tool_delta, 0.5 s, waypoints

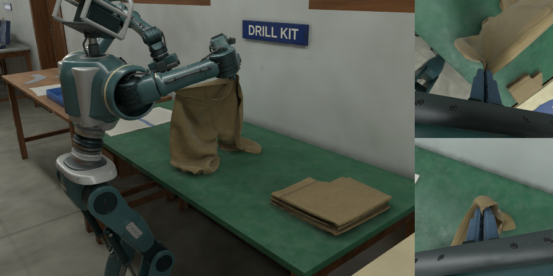R 92 389 1783, 26 77 58, 95 -8 -31, 4. L -146 384 1607, 33 94 -4, 93 -34 -14, 3. Base. Camera 1519, -1 35 94, 100 4 0

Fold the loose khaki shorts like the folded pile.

R496468549500499497496 L522455530513499501498 B500500500
